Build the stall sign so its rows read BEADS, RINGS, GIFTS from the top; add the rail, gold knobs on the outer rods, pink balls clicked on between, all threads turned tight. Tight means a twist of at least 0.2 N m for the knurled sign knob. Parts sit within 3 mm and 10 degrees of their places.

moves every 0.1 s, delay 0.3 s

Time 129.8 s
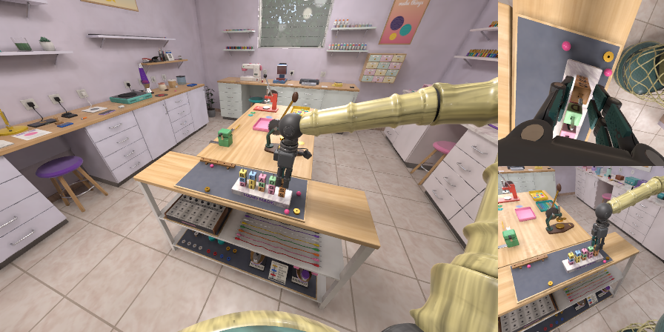C536 R535612380500600500463500407037e635520324 E488536

R499489500
R498478501500500500503
R494467504500500500503e497491496
R488465509e491489501
R477475520e476486512
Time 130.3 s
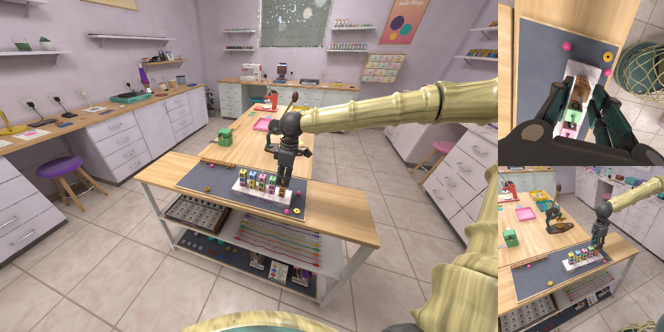C536 R535610380500600500463500407037e635519323 E488536

R466488530500499500500e462486524
R460499534e457491530
R460504534e456494530
R461507533e456499529
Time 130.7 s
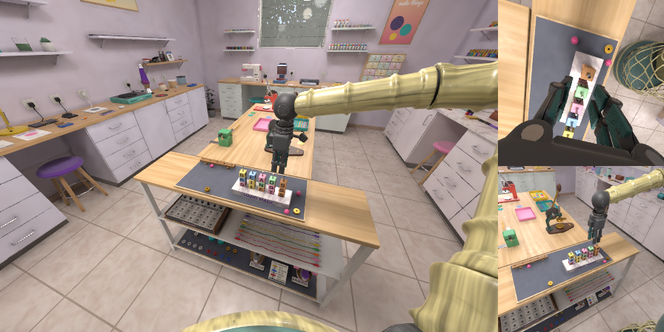C536 R528597387500600500463500407040e630514325 E488536

R461508534501499500500e457502528
R461510534e457505527
R461511533e457507526
R461513533e457510525
